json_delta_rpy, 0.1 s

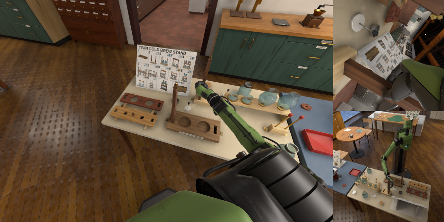R 589 -507 149, 74 -66 -10, 67 75 -1, 11, tips 16 36 126, 21 62 127, 4 62 126, -10 40 66. Base. Head -25 52. Camera 118 -32 685, 56 -26 -79, -42 -91 0

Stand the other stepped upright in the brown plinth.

{"arm": {"position": {"x": 0.0, "y": 0.2, "z": 6.5}, "grip": 0.00}}
